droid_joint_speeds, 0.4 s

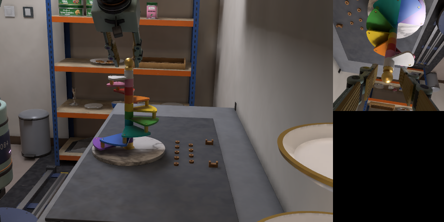R joints 36 31 91 35 86 -137, 684 -244 1121, 3 68 -73, -100 2 -2, 51. Torso joints 19. Base. Camera 853 -1413 1293, -3 96 -28, 100 4 3

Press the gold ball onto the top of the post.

[-0.05, 0.00, 0.11, 0.03, -0.12, -0.03, 0.71, 0.000, 0.000, 0.000, 0.000]
